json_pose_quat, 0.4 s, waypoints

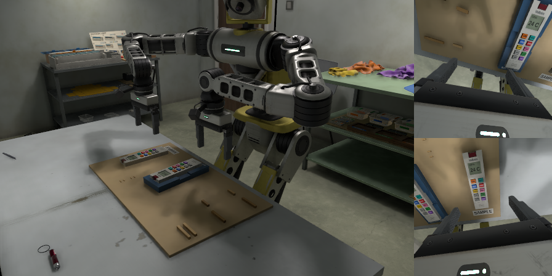R 374 -163 837, 0 0 -100, 4 -100 0, 110. L 319 148 837, 0 0 -100, 4 -100 0, 110. Base. Camera 895 871 1250, -56 -74 -38, -79 61 -2
{"right": {"position": [0.374, -0.163, 0.837], "rotation": [0.002, 1.000, 0.021, 0.001], "gripper": 0.110}, "left": {"position": [0.319, 0.148, 0.837], "rotation": [0.000, 1.000, 0.020, -0.001], "gripper": 0.110}, "base": [0.000, 0.000, 0.000]}

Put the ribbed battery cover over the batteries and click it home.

{"left": {"position": [0.318, 0.217, 0.836], "rotation": [-0.002, 1.000, 0.020, -0.002]}}
